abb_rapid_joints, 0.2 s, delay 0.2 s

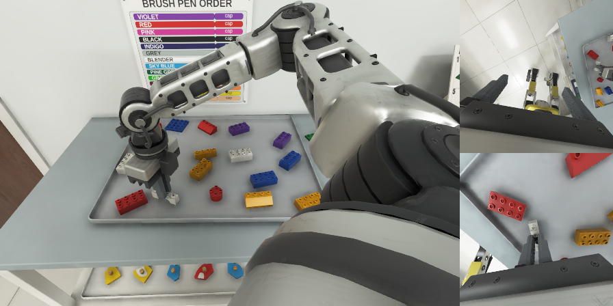R joints 103 54 -119 110 -89 71 38, 413 -245 44, 0 0 -100, 27 -96 0, 9. L joints 153 31 -121 92 -39 97 -130, 375 153 388, 0 0 -100, 0 -100 0, 110. Torso joints 342. Base. Head -53 41. Camera 91 -68 443, 45 -61 -65, -80 -60 0
T_ROB_R: MoveAbsJ [103.0,53.9,-118.6,110.0,-88.9,70.5,38.5], vmax, fine, tool0;
T_ROB_R: g_MoveTo 8.5;
T_ROB_L: MoveAbsJ [152.5,31.0,-120.8,92.2,-39.4,97.3,-130.3], vmax, fine, tool0;
T_ROB_L: g_MoveTo 110.0;
Set_torso [341.6];
Set_base [0.0,0.0,0.0];
Set_head [-53.2,40.6];

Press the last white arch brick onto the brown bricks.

T_ROB_R: MoveAbsJ [111.0,69.8,-119.3,117.7,-88.2,78.3,25.7], vmax, fine, tool0;
T_ROB_R: g_MoveTo 0.2;
T_ROB_L: MoveAbsJ [152.4,31.1,-120.9,92.5,-39.6,97.0,-130.2], vmax, fine, tool0;
Set_torso [343.6];
Set_head [-53.1,40.6];
